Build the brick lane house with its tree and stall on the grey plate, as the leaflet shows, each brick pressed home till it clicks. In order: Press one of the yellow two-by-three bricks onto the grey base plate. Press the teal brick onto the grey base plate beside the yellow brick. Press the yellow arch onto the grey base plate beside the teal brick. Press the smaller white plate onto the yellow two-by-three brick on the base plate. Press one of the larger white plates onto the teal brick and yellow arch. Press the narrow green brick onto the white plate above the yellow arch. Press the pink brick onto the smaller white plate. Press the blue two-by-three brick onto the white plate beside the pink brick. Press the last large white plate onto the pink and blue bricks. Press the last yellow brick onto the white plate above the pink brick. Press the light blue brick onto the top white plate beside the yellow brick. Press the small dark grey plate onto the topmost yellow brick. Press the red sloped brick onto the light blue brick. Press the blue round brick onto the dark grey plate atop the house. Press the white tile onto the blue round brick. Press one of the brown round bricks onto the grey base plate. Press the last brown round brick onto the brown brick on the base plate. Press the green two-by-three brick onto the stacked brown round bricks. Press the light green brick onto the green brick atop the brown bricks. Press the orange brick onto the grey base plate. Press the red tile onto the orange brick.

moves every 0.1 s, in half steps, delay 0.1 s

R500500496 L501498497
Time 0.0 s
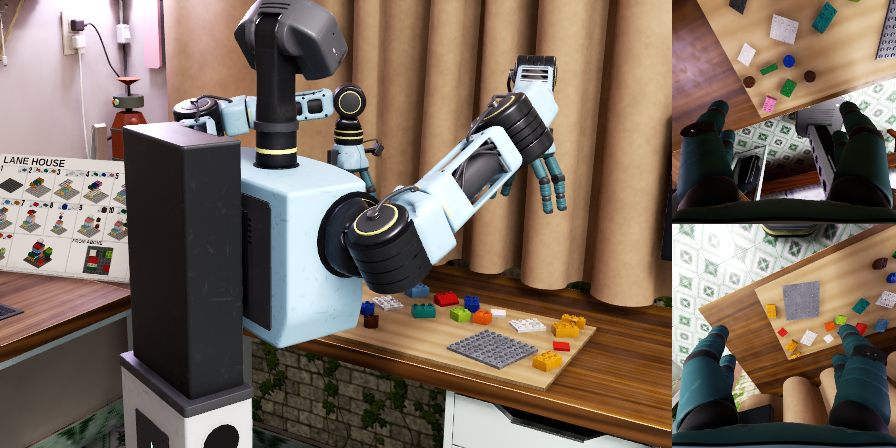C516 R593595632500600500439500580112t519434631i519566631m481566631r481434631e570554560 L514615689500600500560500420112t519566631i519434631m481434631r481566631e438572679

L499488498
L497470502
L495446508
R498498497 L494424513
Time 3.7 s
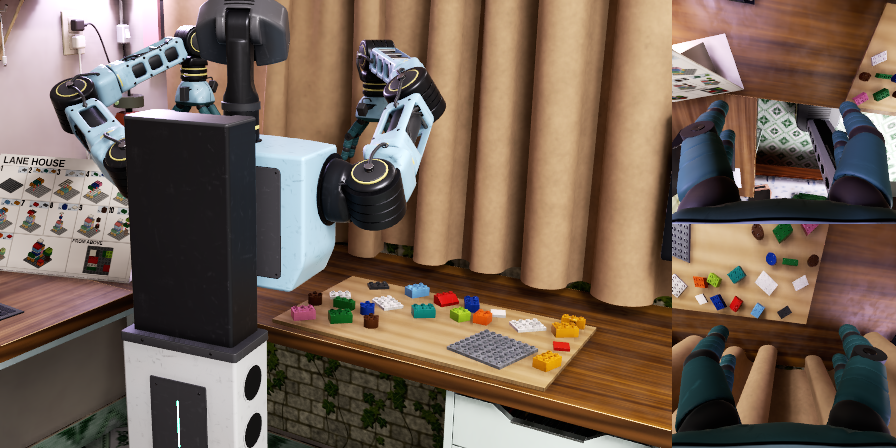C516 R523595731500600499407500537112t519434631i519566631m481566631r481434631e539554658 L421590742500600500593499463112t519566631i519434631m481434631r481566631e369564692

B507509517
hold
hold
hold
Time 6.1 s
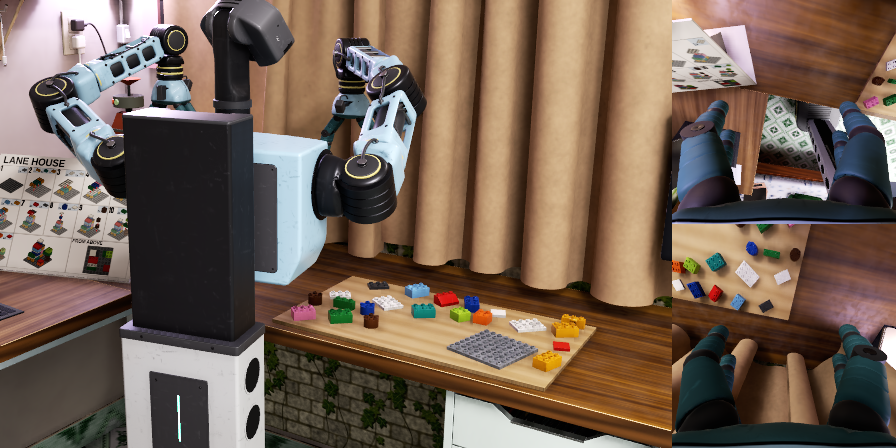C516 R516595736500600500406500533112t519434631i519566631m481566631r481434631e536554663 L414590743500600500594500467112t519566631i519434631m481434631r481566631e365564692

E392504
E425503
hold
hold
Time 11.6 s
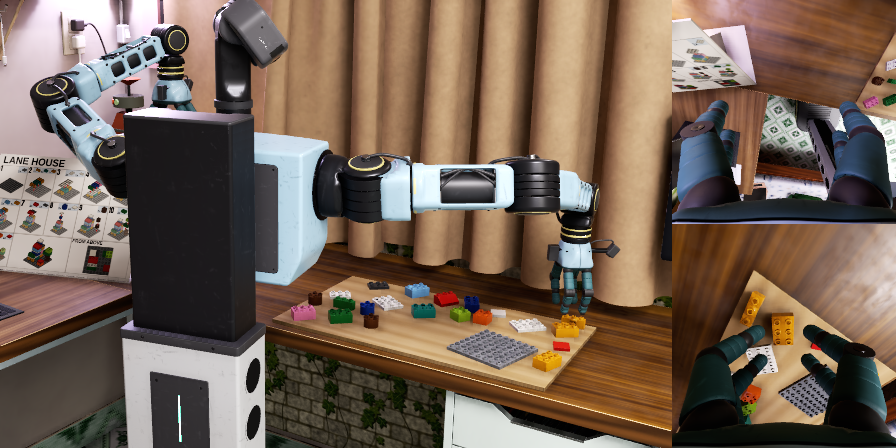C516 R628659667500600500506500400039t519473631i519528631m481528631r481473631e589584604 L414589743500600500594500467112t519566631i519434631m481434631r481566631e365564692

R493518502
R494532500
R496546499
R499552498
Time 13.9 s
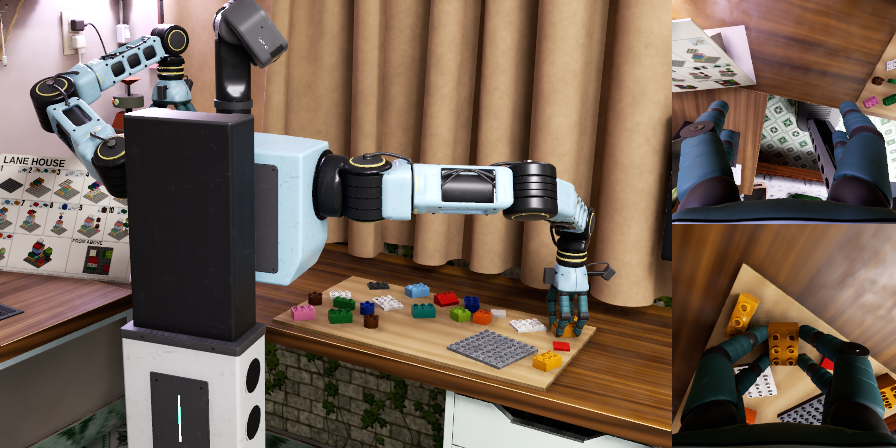C516 R627671667500600500506500400026t519479631i519521630m481521631r481478631e589587607 L414590743500600500594500467112t519566631i519434631m481434631r481566631e365564692

R494478498t500524489m500466482
R485460495500506500500t500523490r500533483
R456450487500526500500
R422450476500550500500t500522491i500466483r500532484
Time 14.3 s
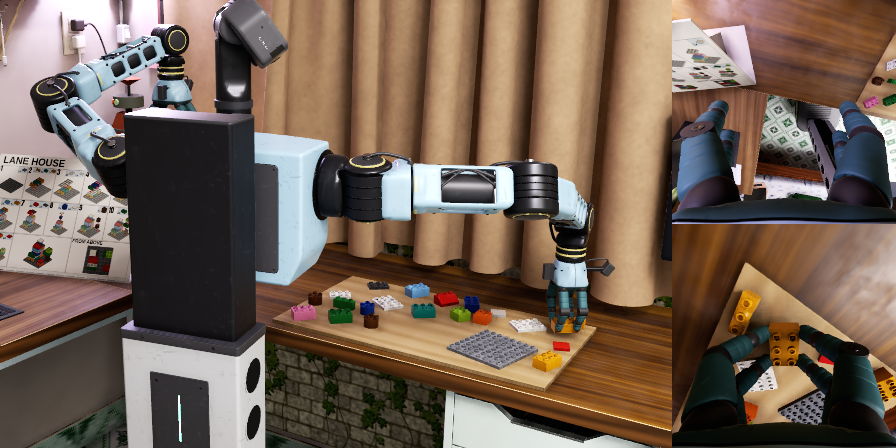C516 R625667667500600500503500400025t519480630i519521630m481521631r481479630e589586604 L414590743500600500594500467112t519566631i519434631m481434631r481566631e365564692

R387460465500572500500
R366472461500586500500
R360484459499588502500
R364494460499586502500
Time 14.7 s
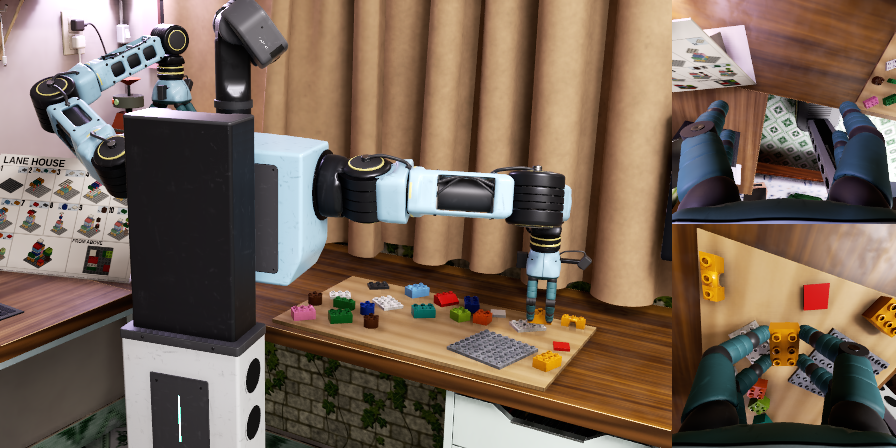C516 R607661662501600500463501407025t519480630i519521630m481521631r481479630e587587590 L414589743500600500594500467112t519566631i519434631m481434631r481566631e365564692

R379504465499576504500
R398514471499564504500
R427524478499546504500
R452532485499530502500
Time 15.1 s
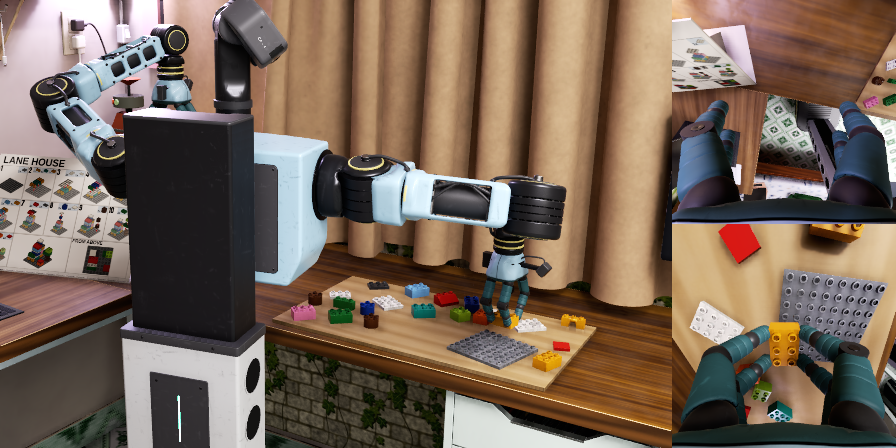C516 R590663657501600500432501427025t519480630i519521630m481521631r481479630e585589583 L414590743500600500594500467112t519566631i519434631m481434631r481566631e365564692

R476526490
Rt500521491i500467483m500467483
R495506496
hold
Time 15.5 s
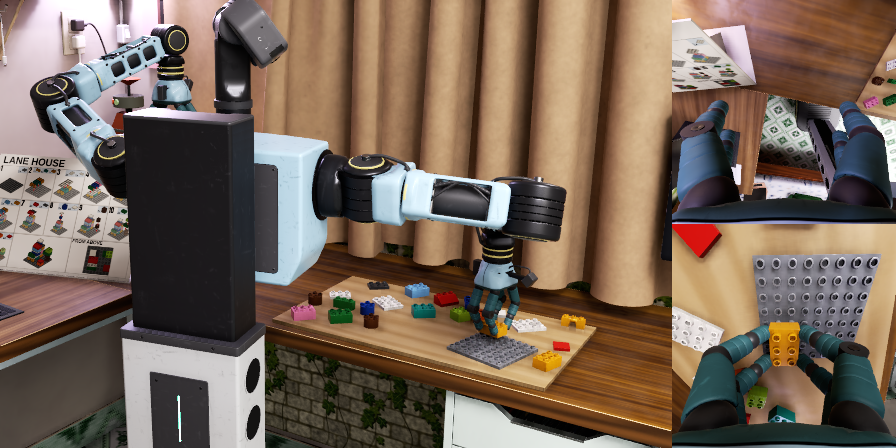C516 R587666656500600500427500431025t519480630i519521630m481521631r481479630e585589583 L414590743500600500594500467112t519566631i519434631m481434631r481566631e365564692

hold
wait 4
R501502498500498500500
R501504498500496500500
R501508498
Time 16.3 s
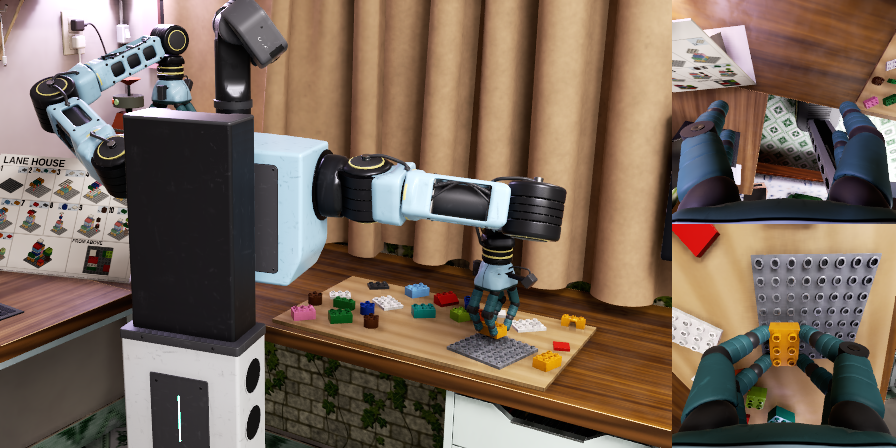C516 R587667656500600500428500431025t519480630i519521630m481521631r481479630e585589583 L414590743500600500594500467112t519566631i519434631m481434631r481566631e365564692

R499510498
R499510498
R499510498
R499514498
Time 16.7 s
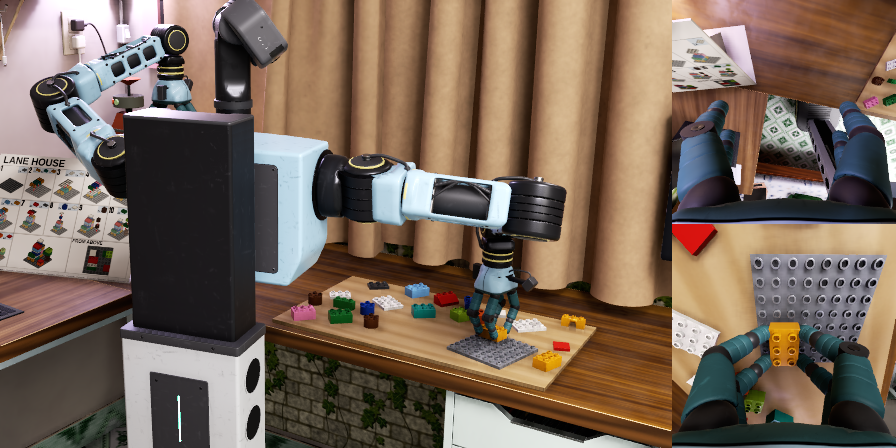C516 R587669656500600499428500430025t519480630i519521630m481521631r481479630e586589583 L414590743500600500594500467112t519566631i519434631m481434631r481566631e365564692

R499520498
R499526498
R499530498
R499526498t500522491i500466483m500466482r500533483
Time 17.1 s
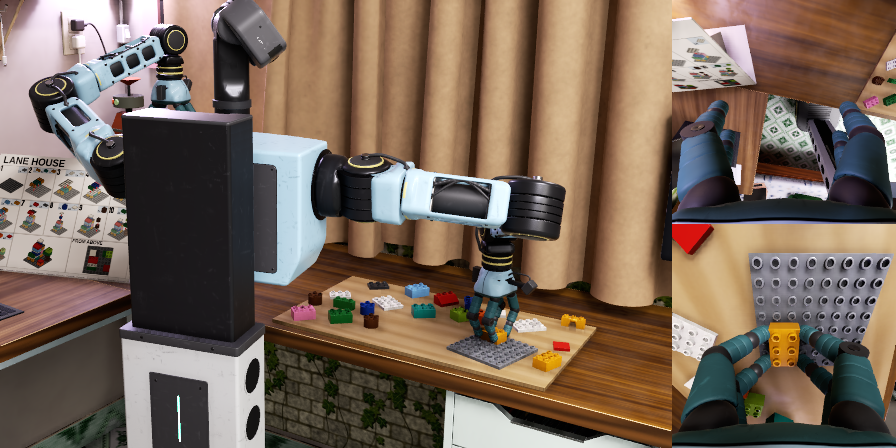C516 R587670656501600500429500430025t519480630i519521630m481520630r481479630e586589584 L414590743500600500594500467112t519566631i519434631m481434631r481566631e365564692

hold
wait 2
R501512498t500518493i500473488m500473488r500526488
R501500498t500506498i500490497m500490497r500509497
R501494498t500499500i500501500m500501500r500499500
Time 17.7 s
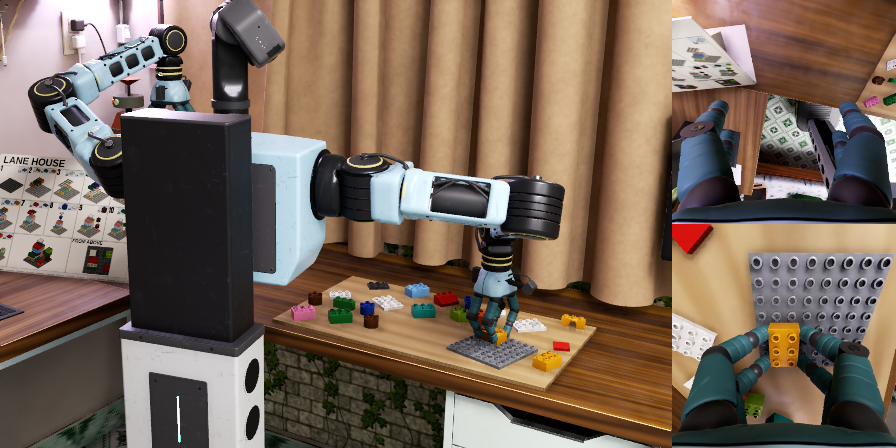C516 R587670656500600500429500430026t519479630i519521630m481521630r481479630e586589584 L414590743500600500594500467112t519566631i519434631m481434631r481566631e365564692

R500490500t500497500i500503500m500503500r500497500
R495476503500502500500t500495500i500504500m500504500r500495500
R488462511500506500500t500486500i500513500m500514500r500487500
R469454534500516500500t500488501r500488501
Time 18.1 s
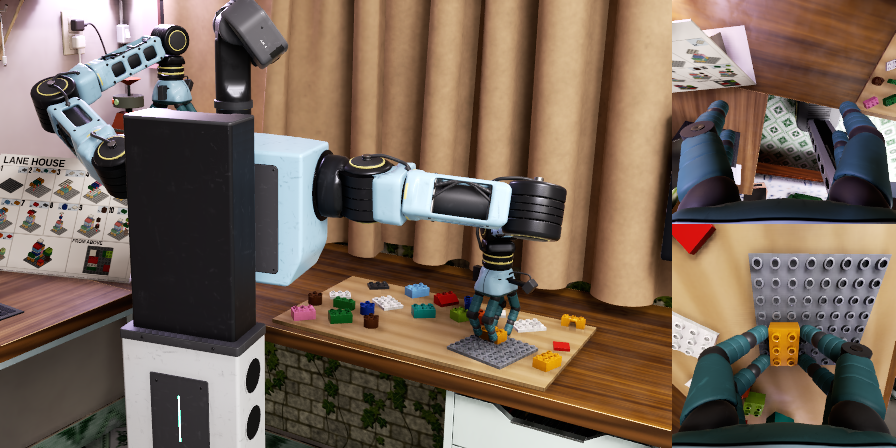C516 R587668656500600500428500430034t519475630i519525630m481524631r481475630e586589583 L414590743500600500594500467112t519566631i519434631m481434631r481566631e365564692

R450454560500530500500t500492501i500509501m500509501r500492501
R429460589500542500500
R417468608500552500500m500501500
R407476618500556500500e509474641
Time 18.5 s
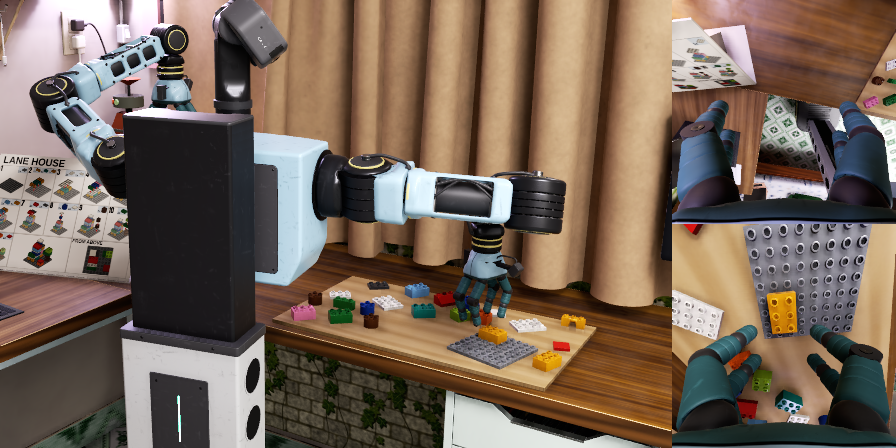C516 R580661666500600499418500443055t519464631i519536631m481535631r481465631e588586595 L414589743500600500594500467112t519566631i519434631m481434631r481566631e365564692

R404484621502558501500e499474648
R406492616502556501500e488476643
R413500605502552501500e479484630
R426510590502544501500e474492613
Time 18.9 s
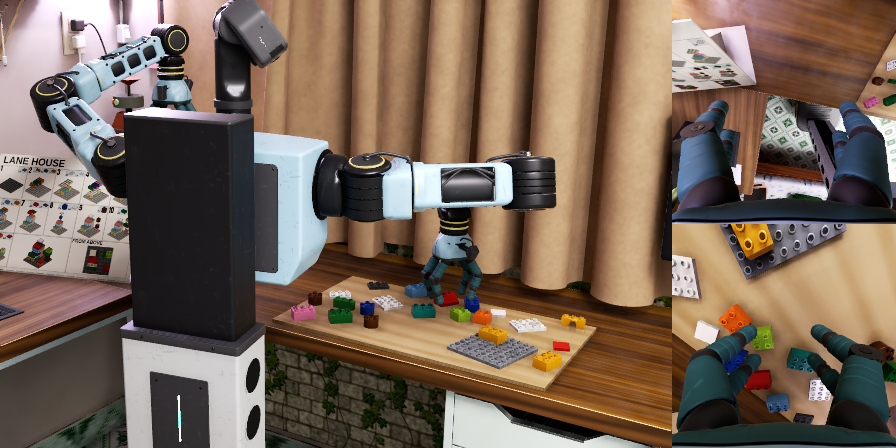C516 R564659687501600499404500474055t519464631i519536631m481535631r481465631e587583617 L414590743500600500594500467112t519566631i519434631m481434631r481566631e365564692

R440518574502536501500
R460528548502524501500
R478534525
R491528510
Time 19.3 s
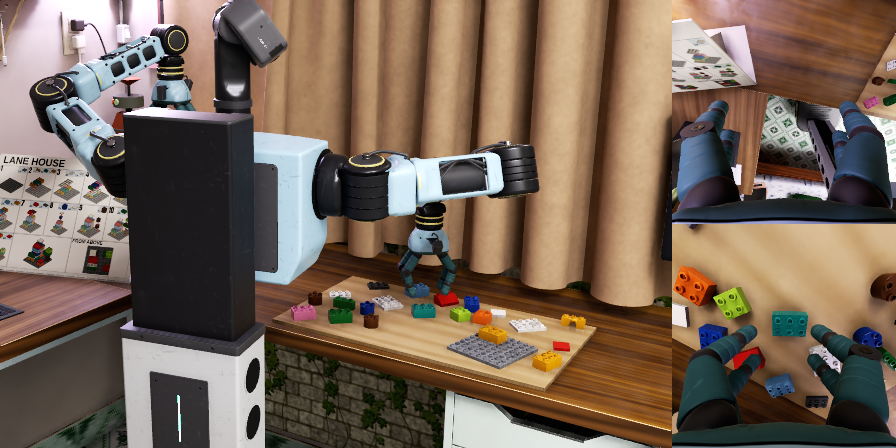C516 R556663696500600499401500489055t519464631i519536631m481535631r481465631e584583630 L414590743500600500594500467112t519566631i519434631m481434631r481566631e365564692

hold
hold
R501502498
hold
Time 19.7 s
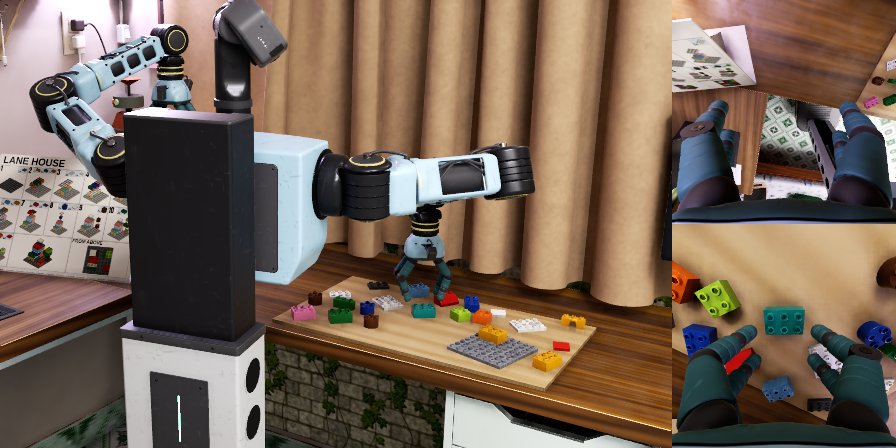C516 R556665697500600499401500490055t519464631i519536631m481535631r481465631e584584630 L414590743500600500594500467112t519566631i519434631m481434631r481566631e365564692

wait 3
R501500496
hold
hold
R501500498
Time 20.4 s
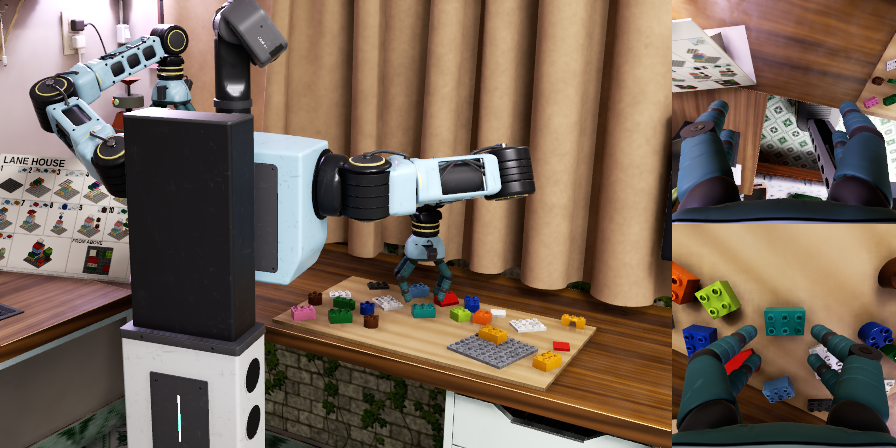C516 R556665697500600499401500490055t519464631i519536631m481535631r481465631e584584630 L414590743500600500594500467112t519566631i519434631m481434631r481566631e365564692

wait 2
R499510496
R498520493
R498528493
R499528496
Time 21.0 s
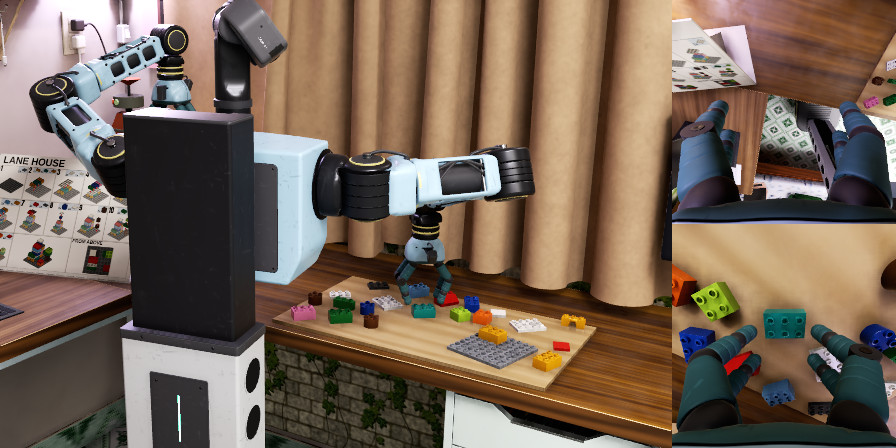C516 R556668696500600499401500490055t519464631i519536631m481535631r481465631e584585630 L414590743500600500594500467112t519566631i519434631m481434631r481566631e365564692

R499522498
R499516498502500501500
hold
R501504498
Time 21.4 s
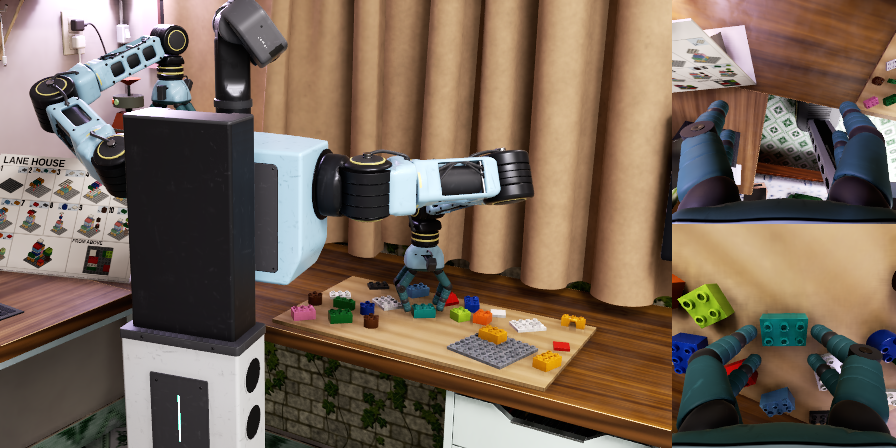C516 R556671696500600500401500490055t519464631i519536631m481535631r481465631e583586631 L414590743500600500594500467112t519566631i519434631m481434631r481566631e365564692

hold
hold
hold
Rt500506500i500494500m500494500r500506500
Rt500512500i500488500m500488500r500512500
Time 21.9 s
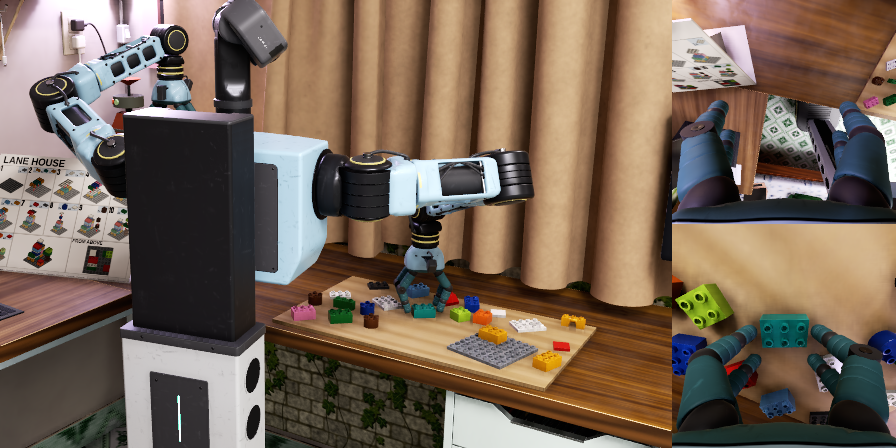C516 R556671696500600500401500490053t519466631i519535631m481535631r481466631e583586631 L414590743500600500594500467112t519566631i519434631m481434631r481566631e365564692

Rt500512500i500488500m500488500r500512500
Rt500502499i500495499m500496499r500504499
Rt500510497i500481495m500486496r500514496
Rt500519493i500467488m500475490r500526489
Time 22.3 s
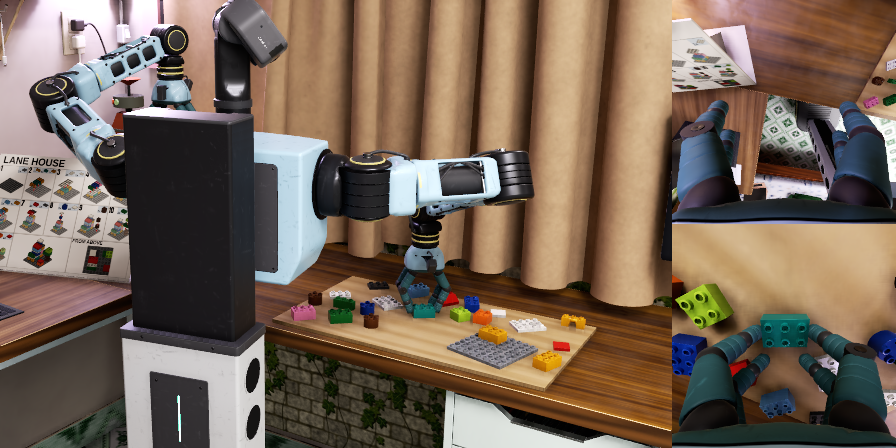C516 R556671696500600500401500490043t519471631i519530632m481523630r481477630e583586631 L414590743500600500594500467112t519566631i519434631m481434631r481566631e365564692

R499496498t500525491i500462483m500470486r500530485
R499480498500498500500i500463484m500480490r500520489
R502464492500492500500t500527490i500459481m500486493r500513493
R511450476500470500500t500527491m500487494r500513494
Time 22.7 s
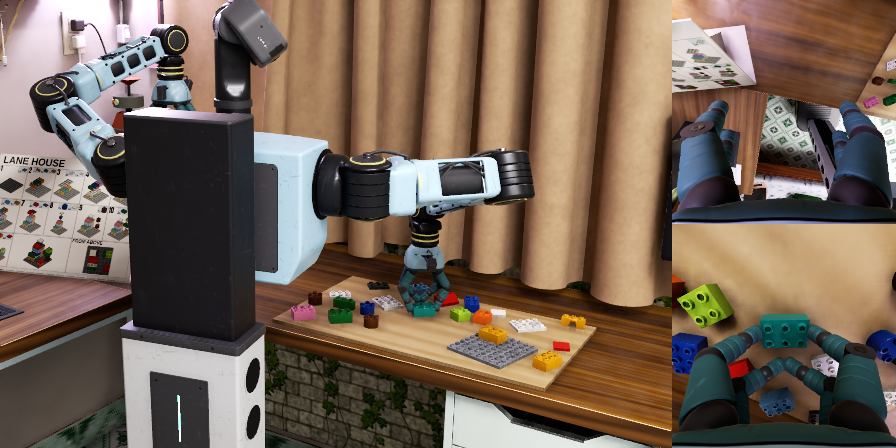C516 R556668696500600500401500488041t519473630i519530631m481506624r481495624e584585630 L414590743500600500594500467112t519566631i519434631m481434631r481566631e365564692

R520448456500446500500i500459482
R528452435500420500500
R534462423500402500500t500526492i500460483m500488494r500512494
R536470415498392499500t500525492i500461484m500489494r500511494
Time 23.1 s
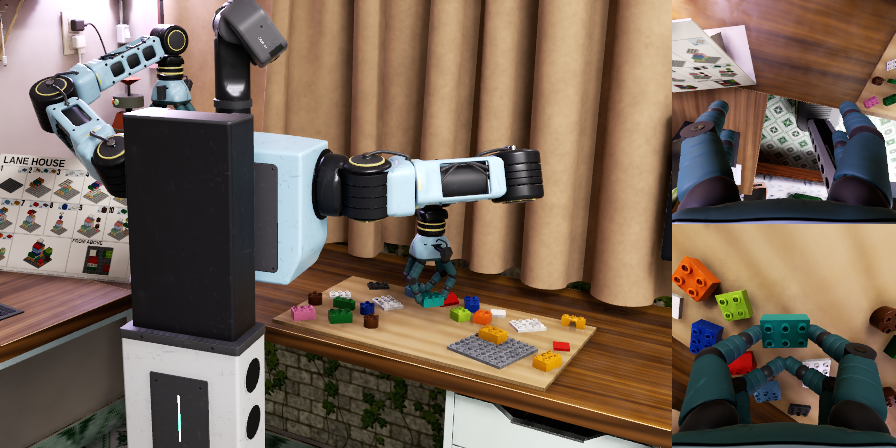C516 R560661688500600501411500455041t519473630i519530631m481506625r481495625e587583619 L414590743500600500594500467112t519566631i519434631m481434631r481566631e365564692

R538476411498388499500t500524492i500462484r500510494
R538482409498386499500i500463485m500490495r500509495
R540486410498384499500t500523493i500464486m500491496
R540490410498384499500r500508496
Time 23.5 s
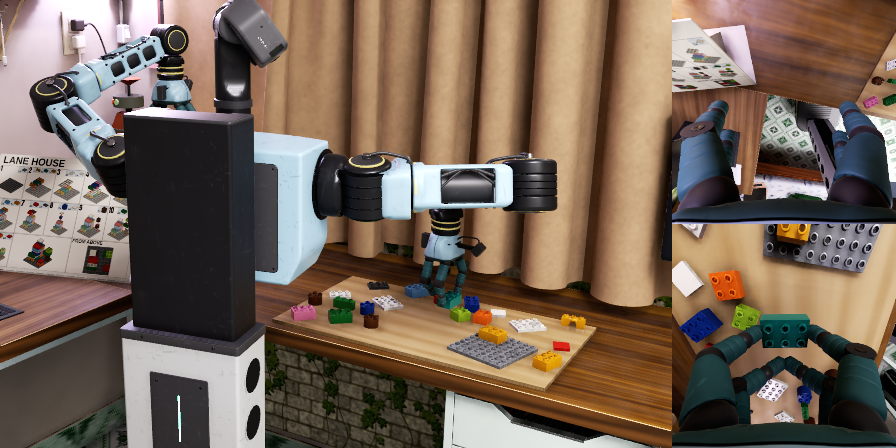C516 R566658674500600501453501412041t519473631i519530631m481506625r481495625e589585603 L414590743500600500594500467112t519566631i519434631m481434631r481566631e365564692

R538492409498384499500
R538494409498386499500t500522493i500465486m500492495
R538498411498386499500i500465487m500492496r500507496
R536502417498394499500i500466487e469524409
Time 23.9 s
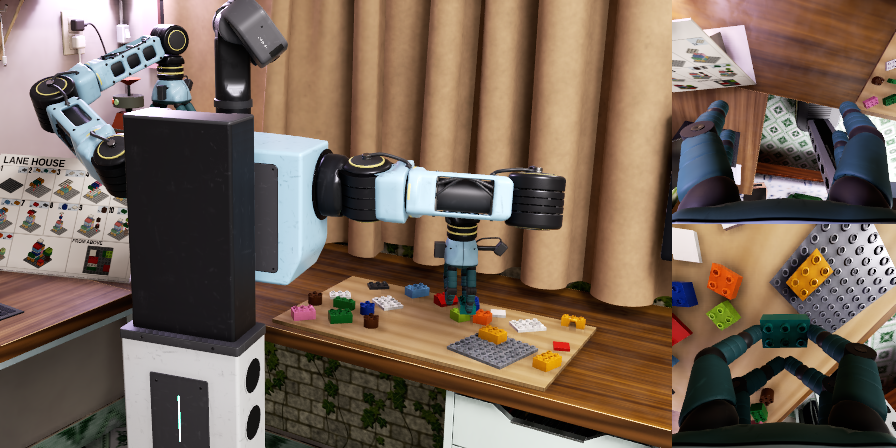C516 R572657661500600500513500401041t519473631i519530631m481506625r481495625e587587587 L414590743500600500594500467112t519566631i519434631m481434631r481566631e365564692

R534504425498402499500m500493496
R526508435500414500500
R523512444500428500500
R517520459500448500500
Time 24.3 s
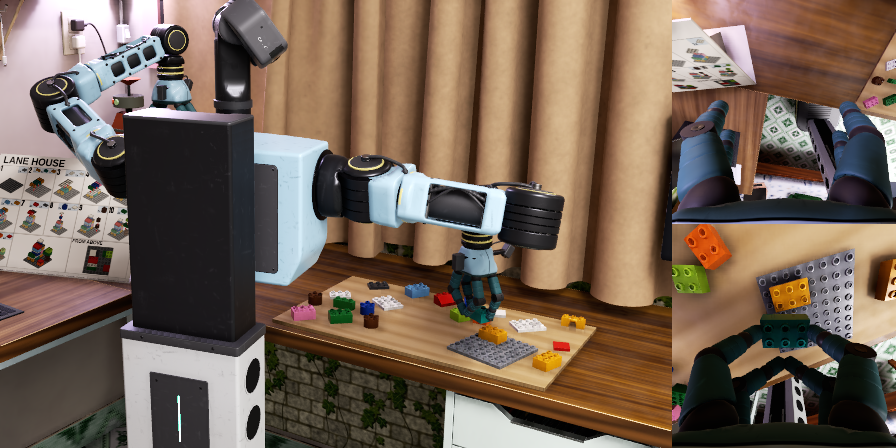C516 R577658650500600501558500419041t519473631i519530631m481506625r481495625e582591574 L414589743500600500594500467112t519566631i519434631m481434631r481566631e365564692

R510526474498468499500
R504522487498484499500
hold
hold
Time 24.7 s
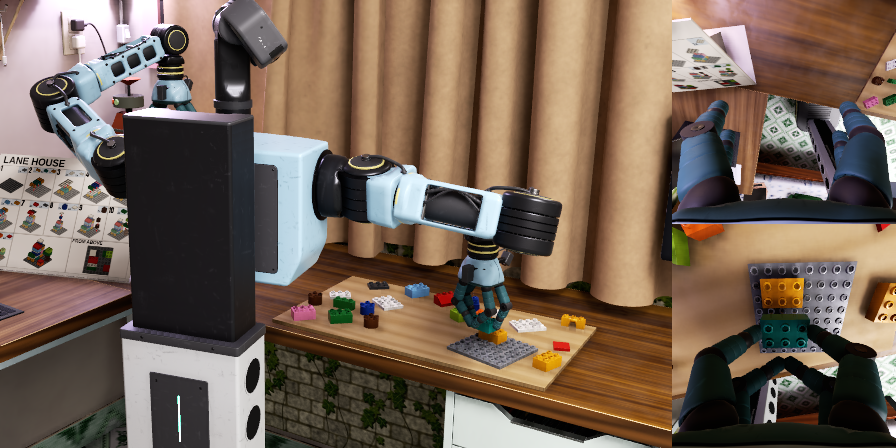C516 R578662647500600500569500428041t519473631i519530631m481506625r481495625e581591572 L414590743500600500594500467112t519566631i519434631m481434631r481566631e365564692

hold
R499500498
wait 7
R498498499
hold
Ri501465486m500492496r500508496
hold
hold
R498502501
R496506505499498498500
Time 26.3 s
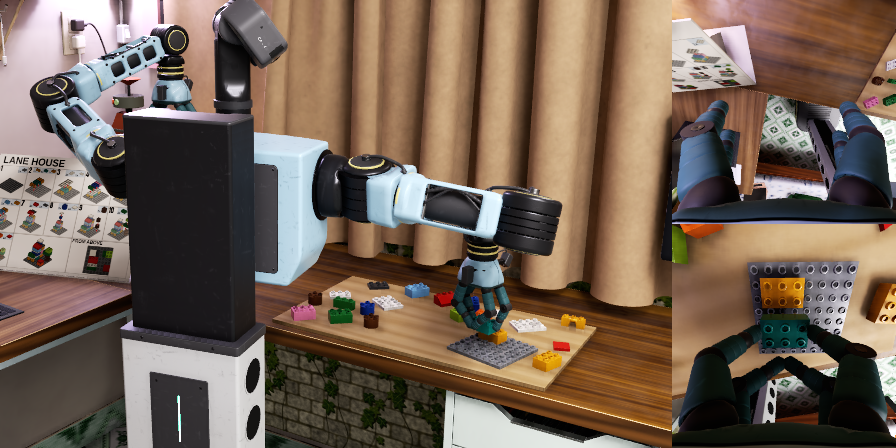C516 R578662647500600500569500428041t519473631i519530631m481506625r481495625e581591572 L414590743500600500594500467112t519566631i519434631m481434631r481566631e365564692

R496516505
R499526502
R500528500
R502526501
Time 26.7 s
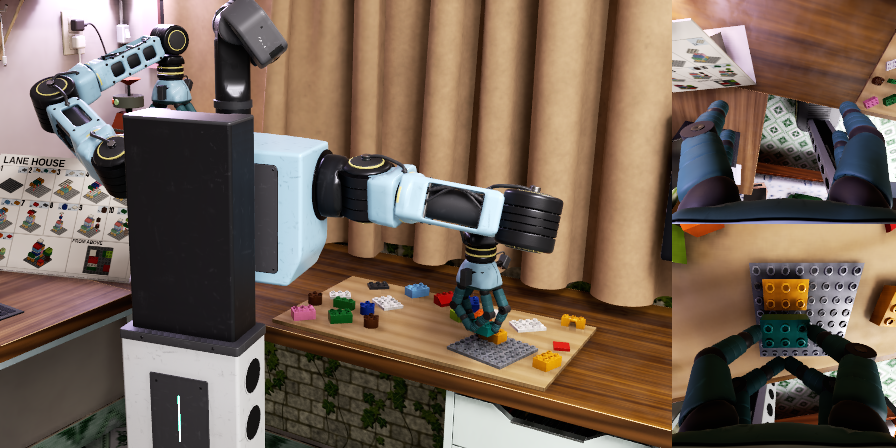C516 R578665648501600499570498428041t519473631i519530631m481506625r481495625e582590574 L414590743500600500594500467112t519566631i519434631m481434631r481566631e365564692

R500518500
R500514500
R500512500
R501512498
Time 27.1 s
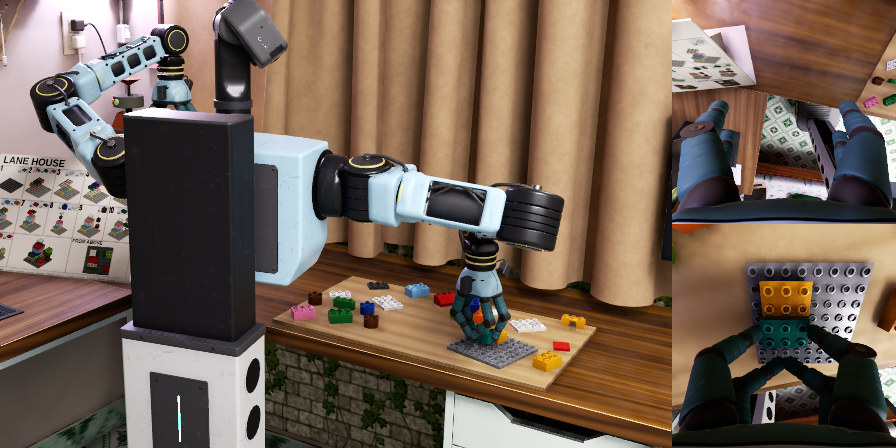C516 R578668648501600499570498428041t519473631i519530631m481506625r481495625e582590575 L414590743500600500594500467112t519566631i519434631m481434631r481566631e365564692

R501514498
R499516498
R499522498
R499526498
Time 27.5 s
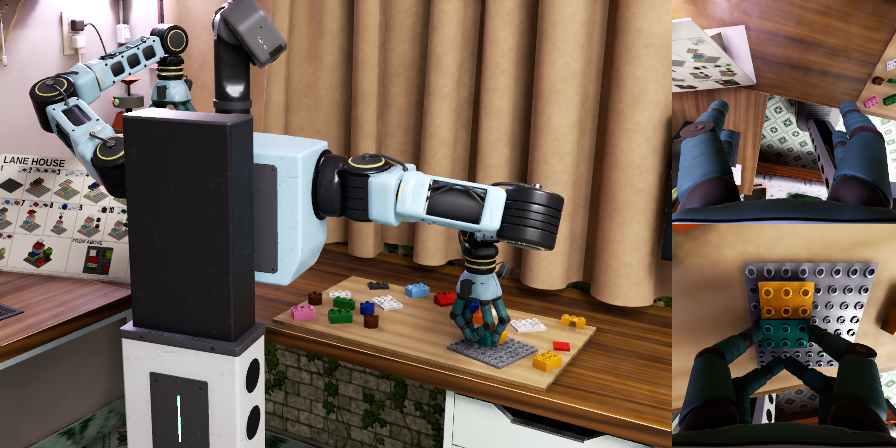C516 R578669648502600500570498428041t519473630i519530631m481506625r481495625e583590576 L414589743500600500594500467112t519566631i519434631m481434631r481566631e365564692

R501526498
hold
Rt499522493i500462486m500490495r500509495
hold
